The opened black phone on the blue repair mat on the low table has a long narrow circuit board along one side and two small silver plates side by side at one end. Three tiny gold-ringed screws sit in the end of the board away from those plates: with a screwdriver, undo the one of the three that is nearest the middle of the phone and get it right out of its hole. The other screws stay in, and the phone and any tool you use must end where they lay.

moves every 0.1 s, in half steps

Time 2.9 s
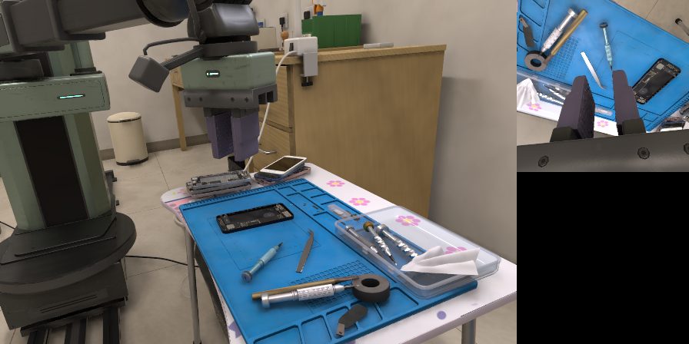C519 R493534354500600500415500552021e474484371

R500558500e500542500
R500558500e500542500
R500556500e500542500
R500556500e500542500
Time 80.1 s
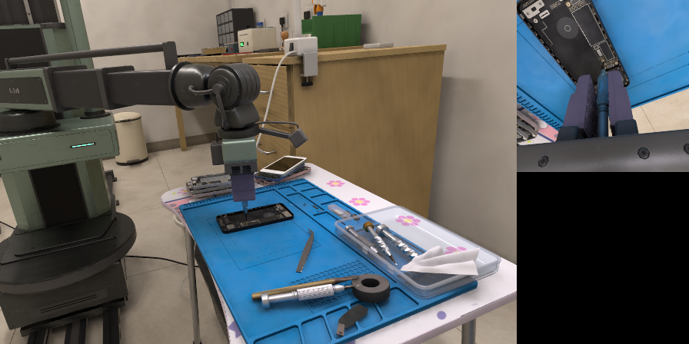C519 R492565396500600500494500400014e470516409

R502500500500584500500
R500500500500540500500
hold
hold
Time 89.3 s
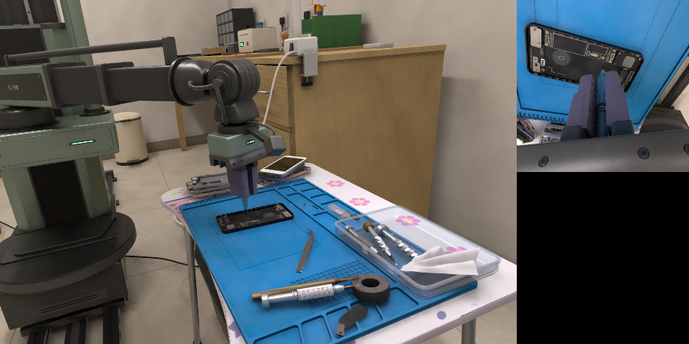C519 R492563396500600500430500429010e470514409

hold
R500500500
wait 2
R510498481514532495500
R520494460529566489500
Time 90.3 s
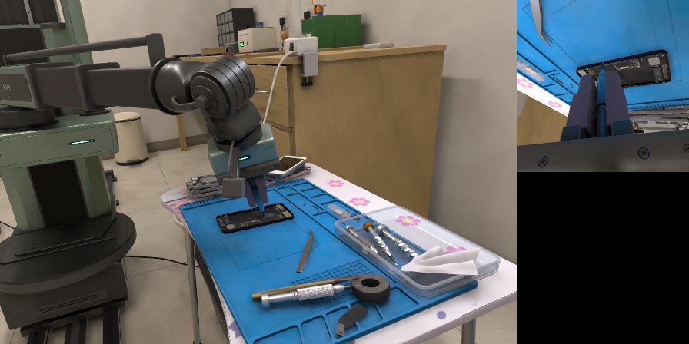C519 R499559382519593533402519504010e470514382

R522466438557578513500
R517468448549562514500
R511480471529536509500
R503492492
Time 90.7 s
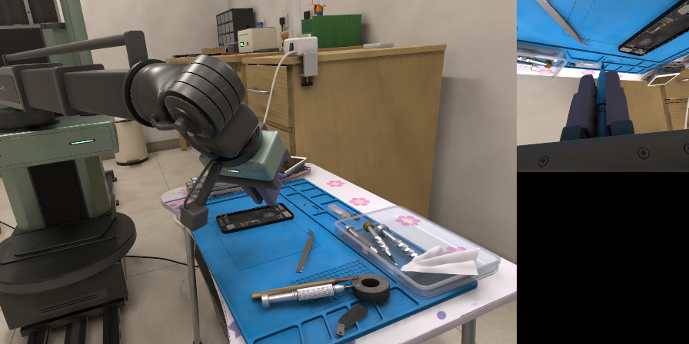C519 R503553371531580551415500552010e469514363

R500498500
R500500500500500500500
hold
R500502500
R500510500e498512500
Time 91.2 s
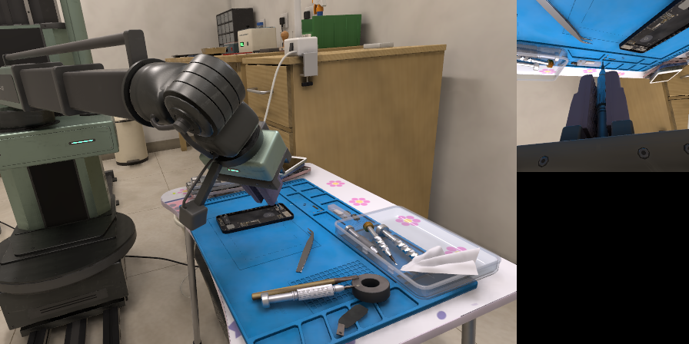C519 R503553371532580551415500553010e469514363

R500526500e498526500
R500542500e500538502
R500552500e500544504
R500552500e500544504
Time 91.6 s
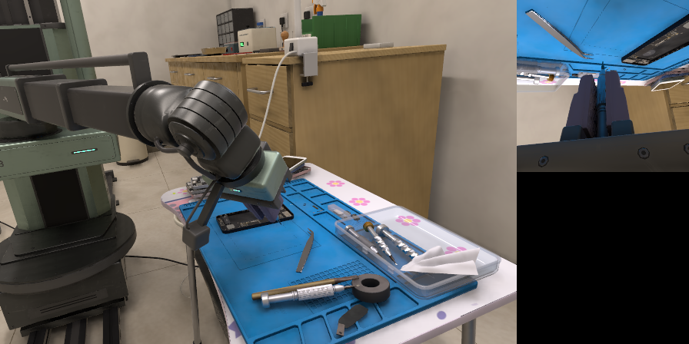C519 R503561370531580551415500552010e470522363

R500546500e500542500
R500534500e498538498
R500516500e498518498
hold
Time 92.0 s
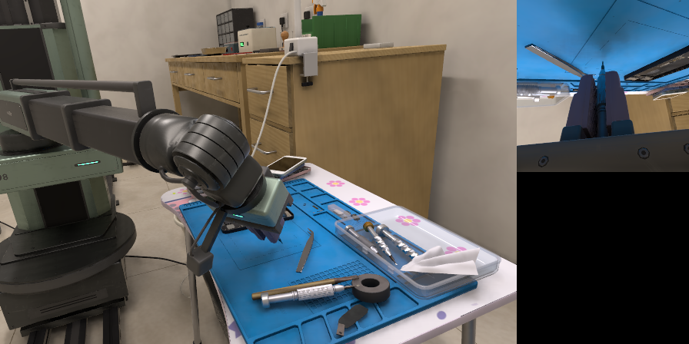C519 R503568370532580551415500552010e469529363

hold
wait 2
R500500500500500500509
hold
hold
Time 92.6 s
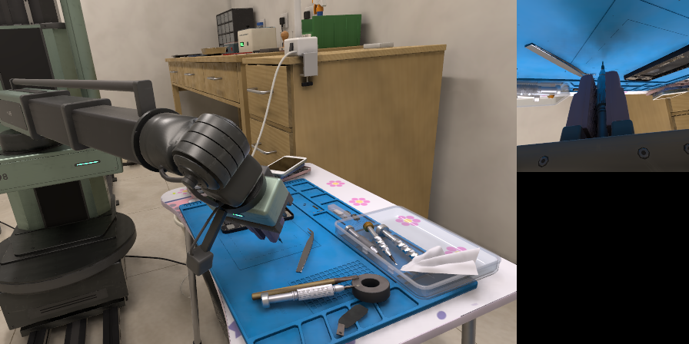C519 R503568371532580551415500552010e469529363

hold
hold
hold
R498504498496500500500
R495508494494500503500
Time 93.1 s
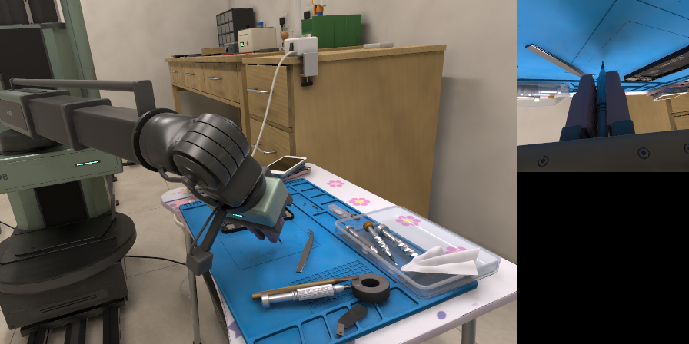C519 R503568370531580550415500552010e469529363

R495510492493500507500
R495514488489500509500
R493518489485500509500
R493518491481500510500
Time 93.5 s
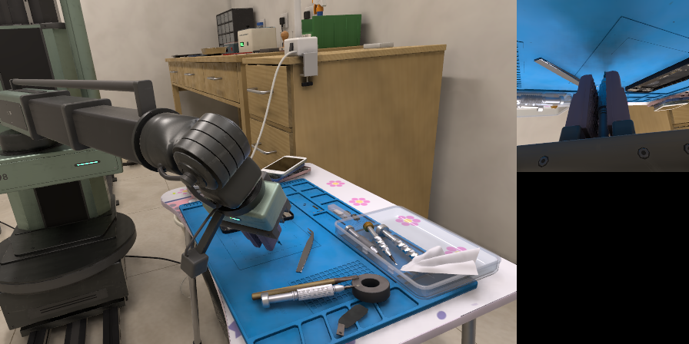C519 R501570368528585545415500553010e470529363

R495520492479500512500
R495522490479500514500
R495522490477500514500
R497520492473500517500
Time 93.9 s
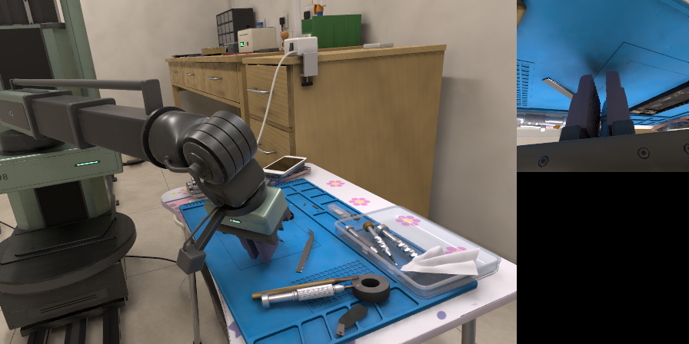C519 R499574366520593532415500552010e472529367

R497516494471500517500
R497516494472500519500
R498512496472500519500
R498508496473500517500
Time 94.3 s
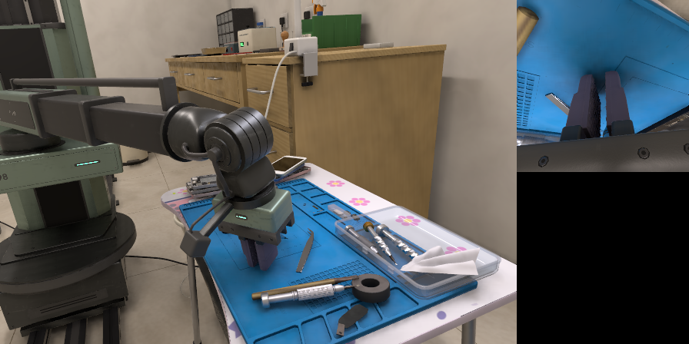C519 R499577364508599513415500552010e476529374

R498506498477500514500
R498504498481500512500
hold
R502500500
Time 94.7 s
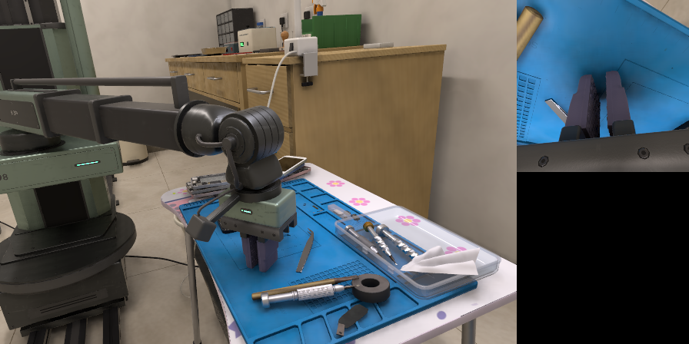C519 R498578364501600501415500552011e479529379

R502500500498500500509
R500500500
hold
hold
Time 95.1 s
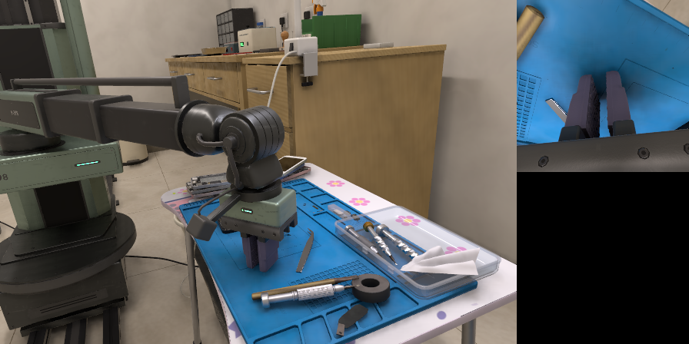C519 R498578364501600500415500552012e479529379

hold
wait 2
R500500500498500502510
R500500500498500502507
R500500500500500500500
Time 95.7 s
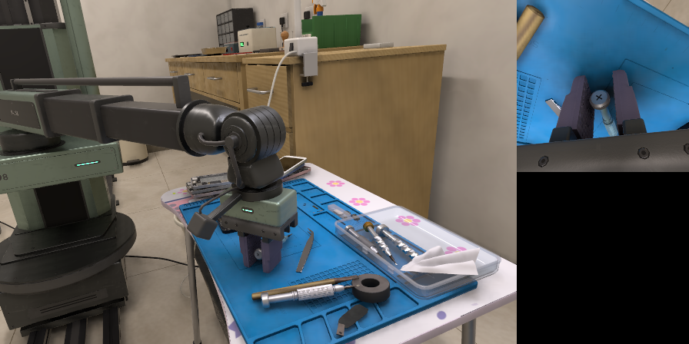C519 R498578364500600500415500552022e479529380

hold
hold
hold
hold
hold
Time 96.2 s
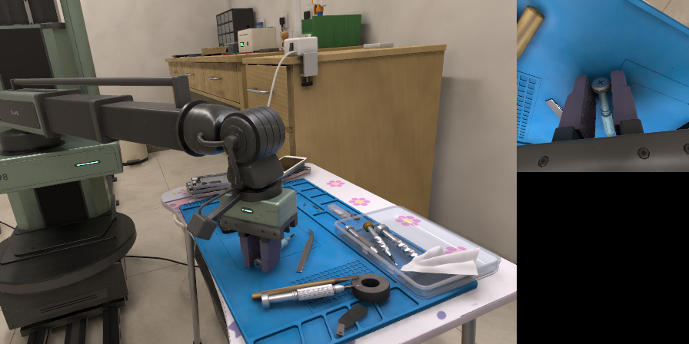C519 R498578364500600500415500552019e479529379

R500496500
R500486500e500486500
R500478500e500478500
R500480500e500480500
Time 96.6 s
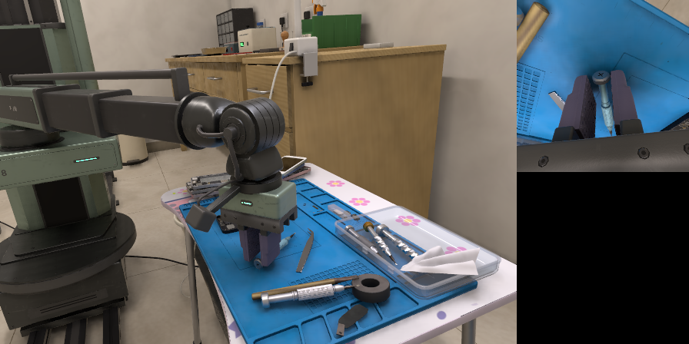C519 R498575364500600500415500552019e479526379

hold
hold
hold
hold
R500502500
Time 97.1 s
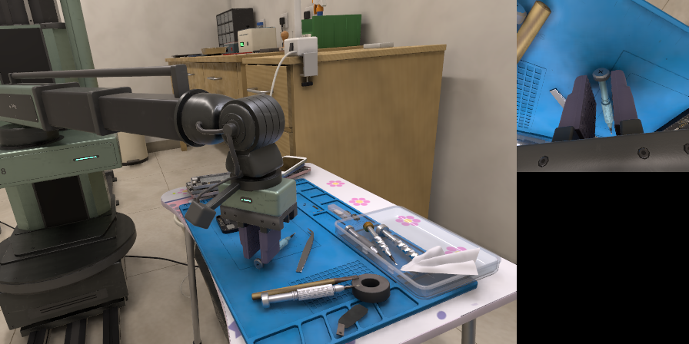C519 R498574364500600500415500552019e479525379

R500510500e500510500
R500520500e500520500
R500522500e500522500
R500512500e500512500
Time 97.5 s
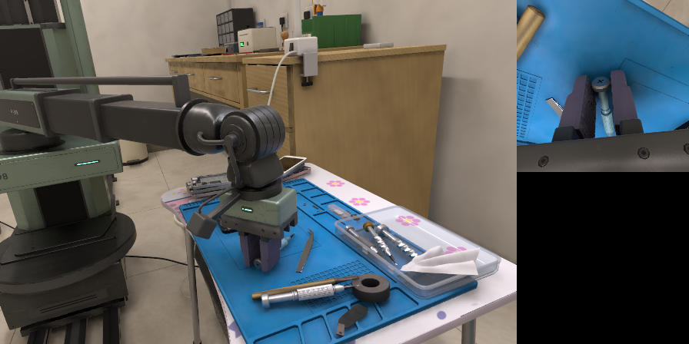C519 R498578364500600500415500552019e479529379

hold
R500500500
hold
hold
R500500500500500500497
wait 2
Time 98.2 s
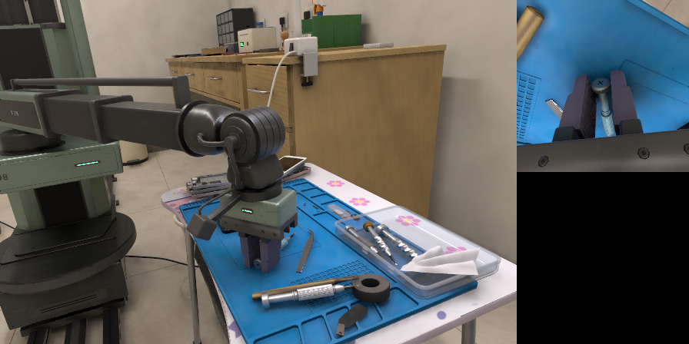C519 R498578364500600500415500552016e479529379

R500500500500500500497
hold
R500500500500500500497
hold
R500500500500500500497
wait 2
R495500492
R491500485
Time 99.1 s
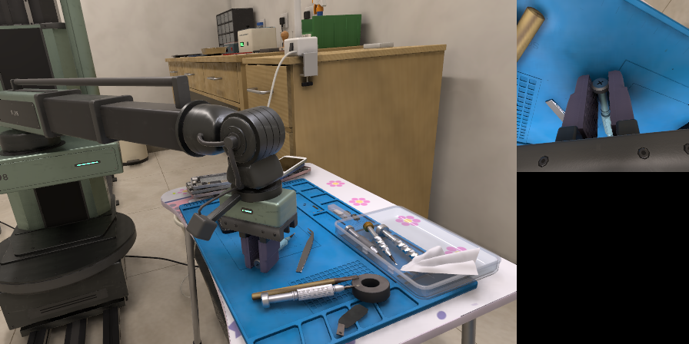C519 R498578363500600500415500552015e478529379

R486500475
R483500471
R486500475
R488500481
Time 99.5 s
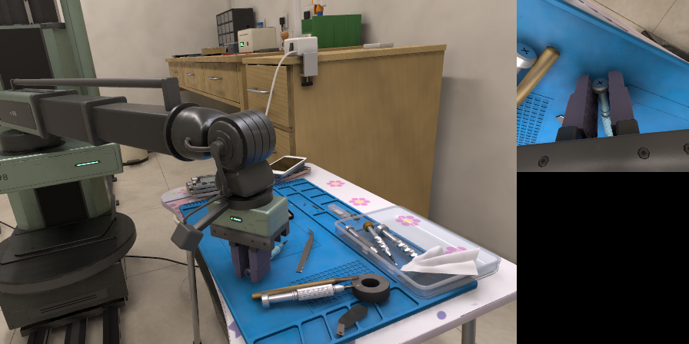C519 R495578358500600500415500552015e476529374

hold
R500500498
R500500500
hold
R500500500500500500507
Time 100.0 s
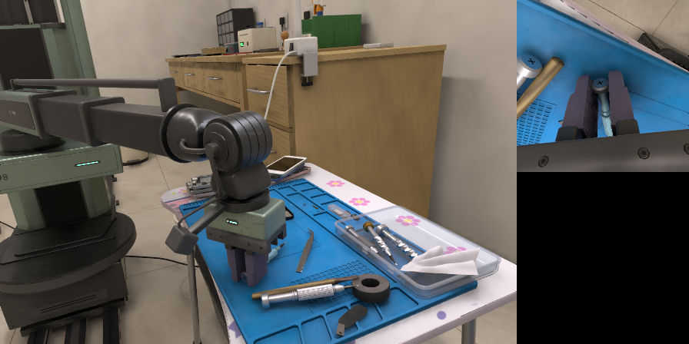C519 R494578356500600500415500552015e475529373

hold
hold
hold
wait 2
R500496500
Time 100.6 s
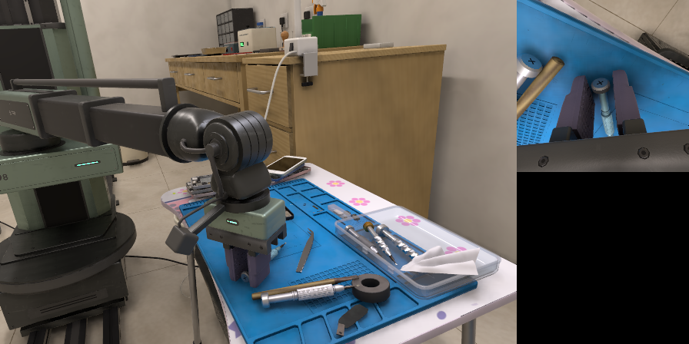C519 R494578356500600500415500552022e475529373

R500484500e500484500
R500474500e500474500
R500476500e500476500
hold
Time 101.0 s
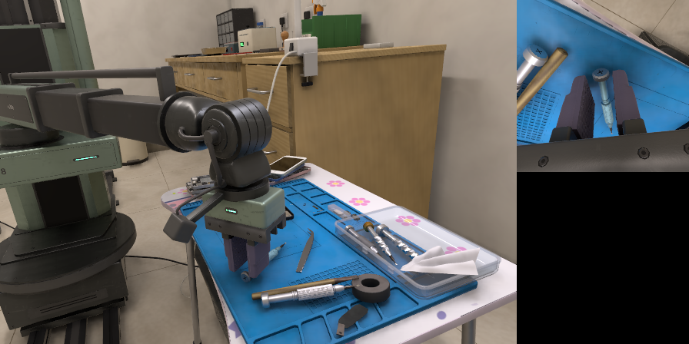C519 R494574356500600500415500552022e475525373

R500498500
hold
hold
R502500518497524494487
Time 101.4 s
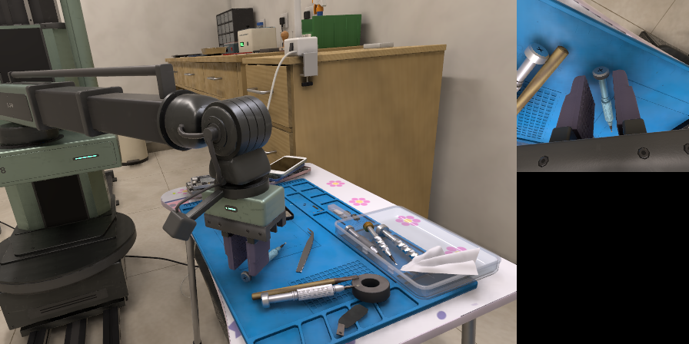C519 R494573357501600500416501555022e475525373

R502500538495548486500
R501498550492560483500
R501496556494568478500
R504494562498574474500
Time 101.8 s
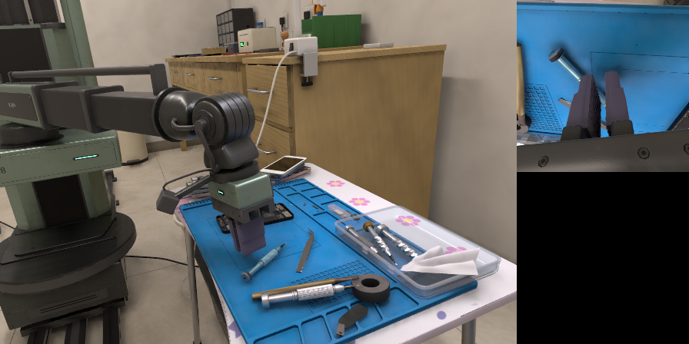C519 R495573368513599491453514587007e469525386

R504492564499578472500
R502490564503578470500
R500488566505576467500
R500488562509574467500
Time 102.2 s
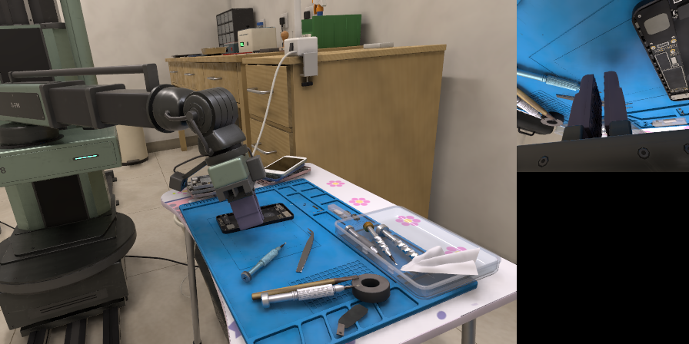C519 R495570383528594481514516598007e461525404

R501486558511568467500
R501486552511558469500
R500488544512548473500
R498494524507528485500
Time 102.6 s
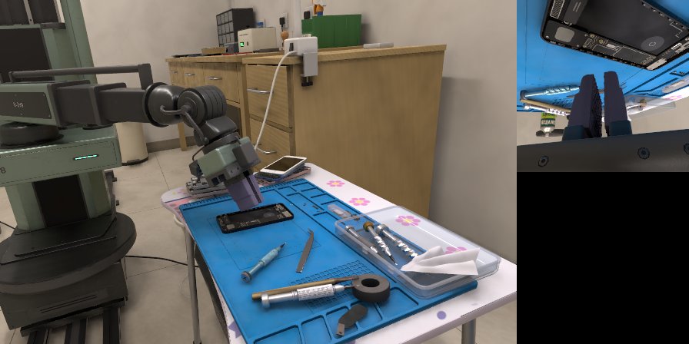C519 R495568394539588474554501584007e455525418

R501498508502508496500
hold
hold
R498502500
R498510500e498510498
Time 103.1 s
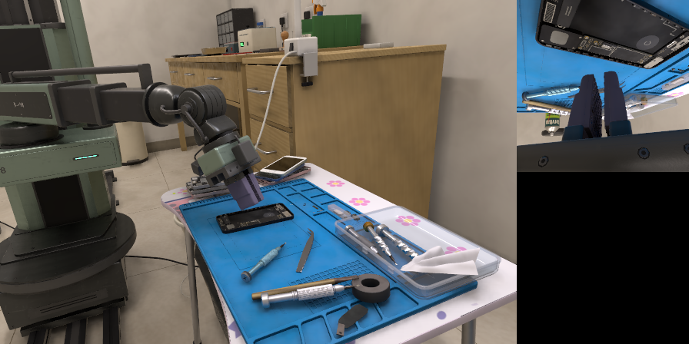C519 R495568394539588474555500583007e455525420

R500524500e500524498
R502534500e500534498
R500530500e500530500
R500516500e500516500
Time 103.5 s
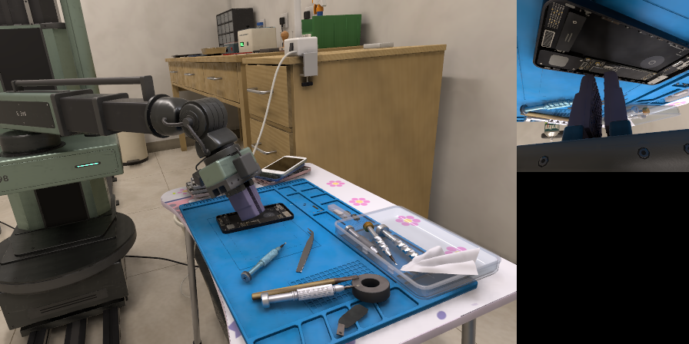C519 R495574394539588474555500583007e455531420

hold
R500498500
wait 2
R500500500
R500504500
R500506500
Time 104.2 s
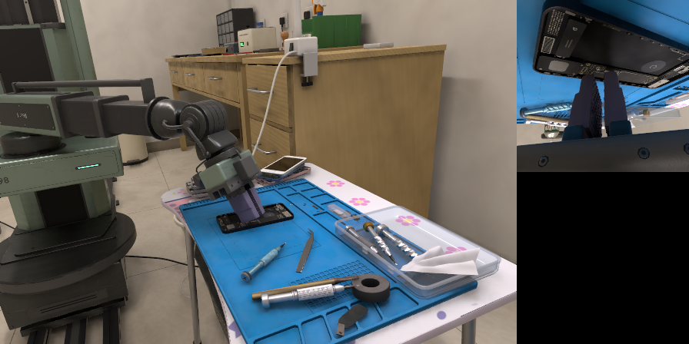C519 R495575394539588474555500583007e455532420

hold
R500502500
hold
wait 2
R498500500
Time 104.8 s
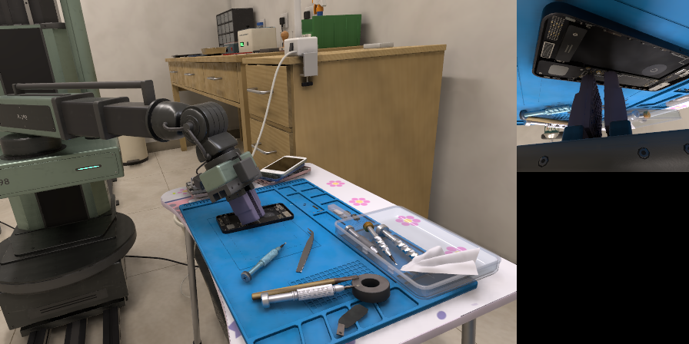C519 R495575394539588474555500583007e455532420

hold
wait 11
R500502500
hold
hold
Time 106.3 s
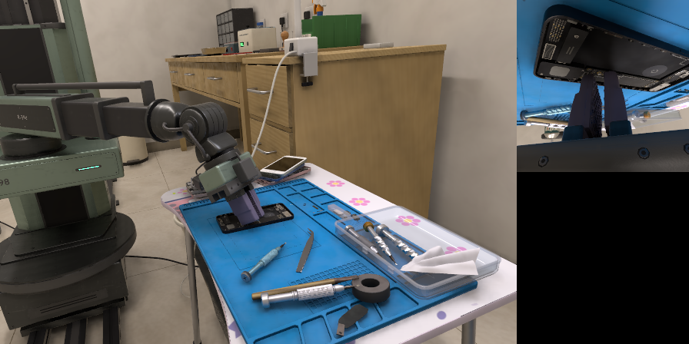C519 R495575394539588474555500583007e454532420

hold
hold
R500500500
hold
hold
hold
hold
R500498500
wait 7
R500498500
hold
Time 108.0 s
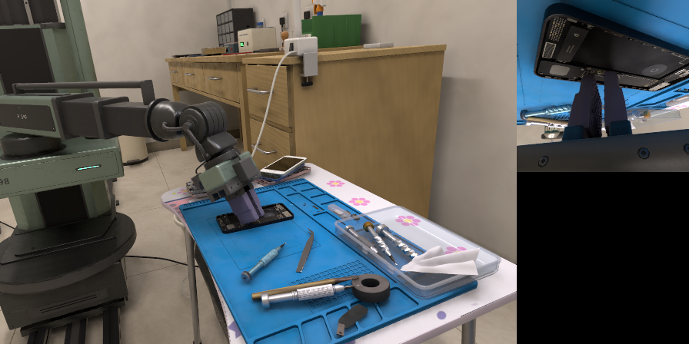C519 R495575394539588474555500583007e454532420

hold
hold
hold
R500502500
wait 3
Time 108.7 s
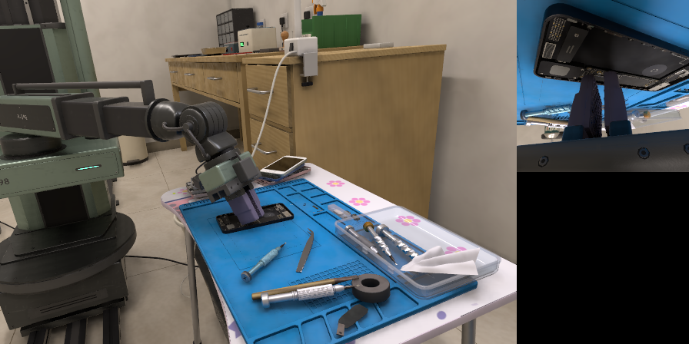C519 R495575394539588474555500583007e454532420

R500496500497500494500
R500492500495500490500
R498490500493500489500
R500488500493500489500
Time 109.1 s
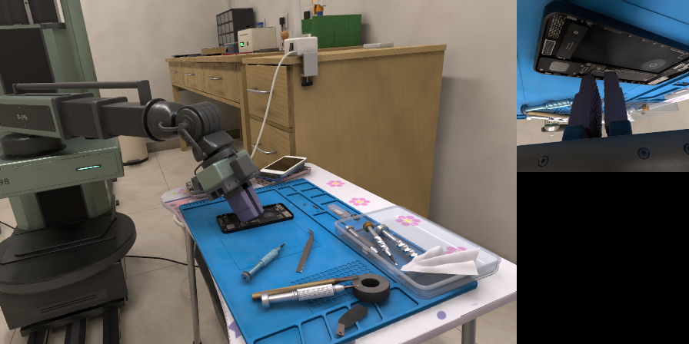C519 R495574394544585471555500583007e452532421

R500492500495500494500
R500498500498500498500
R500500500
hold
hold
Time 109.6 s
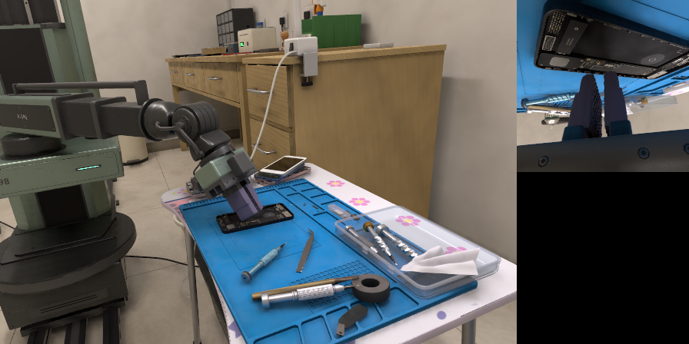C519 R495573394547583469555500583007e451532422

R500506500e500506500
R500514500e500514500
R500514500e500514500
hold
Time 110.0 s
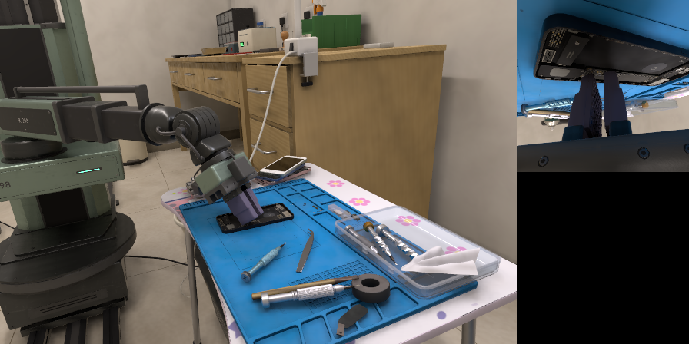C519 R495575394547583469555500583007e451534422

hold
R500500500500500500497
hold
hold
hold
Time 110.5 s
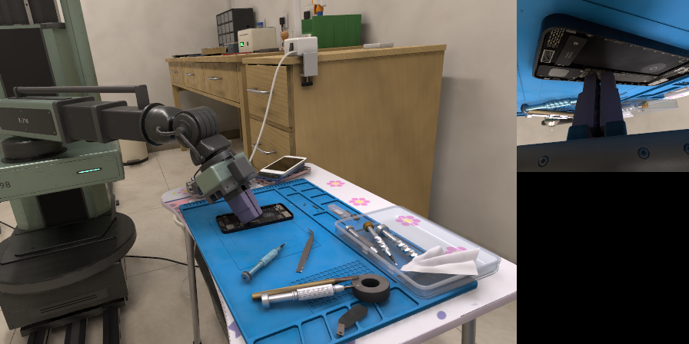C519 R495575394547583469555500583002e451534422

hold
hold
R500498500
R500492500500500500496
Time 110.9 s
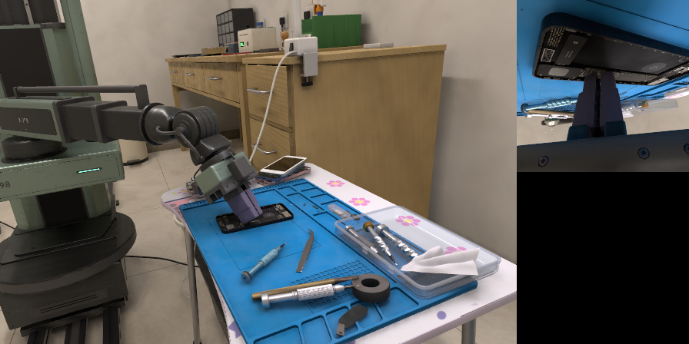C519 R495574394547583469555500583002e451534422

R500486500e500486500
R500488500e500488500
R500504500e500504500
hold
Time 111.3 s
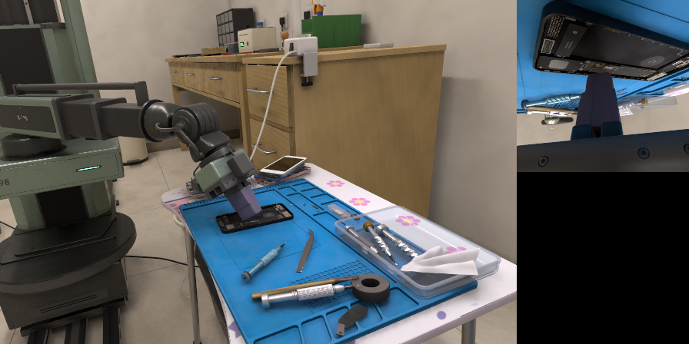C519 R495574394547583469555500583000e451533422

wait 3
R500500500500500500510
R500500500500500500508
hold
hold
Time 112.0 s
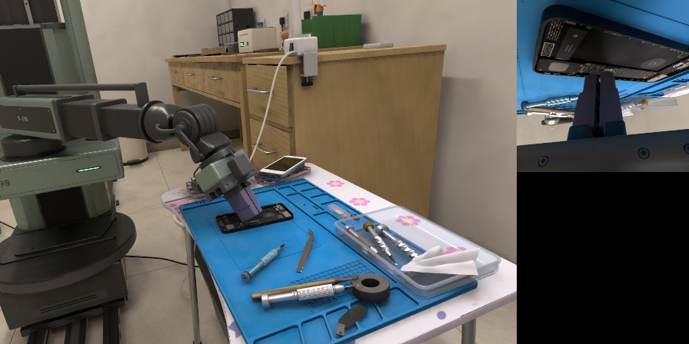C519 R495574394547583469555500583006e451533422

hold
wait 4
R500504500
R500508500
R500508500
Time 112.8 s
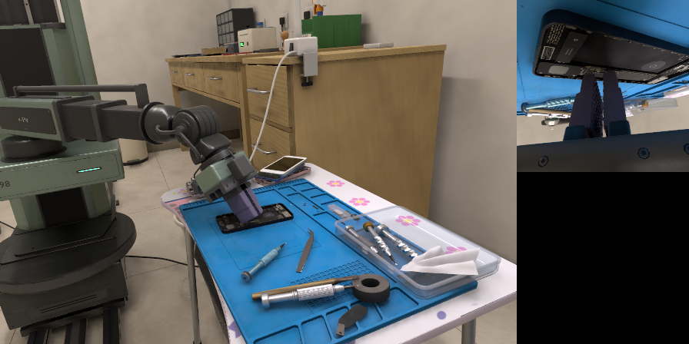C519 R495575394547583469555500583006e451534422

hold
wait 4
R500500500500500500497
hold
hold
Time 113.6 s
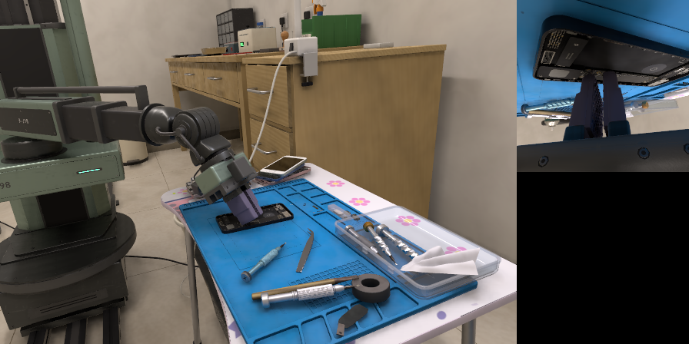C519 R495575394547583469555500583004e450535422

hold
hold
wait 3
R500496500
R500488500e500488500
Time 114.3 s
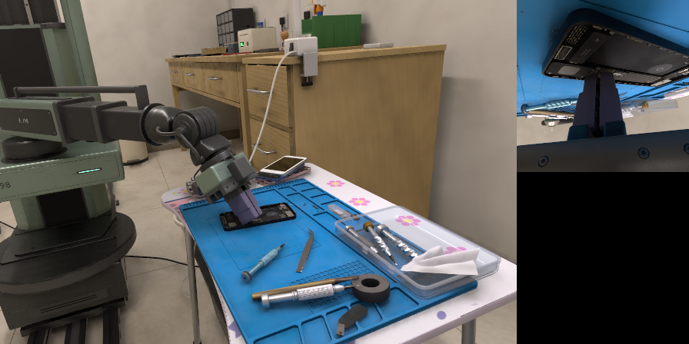C519 R495575394547583469555500583001e451534422

R500484500e500484500
R500488500e500490500
hold
hold
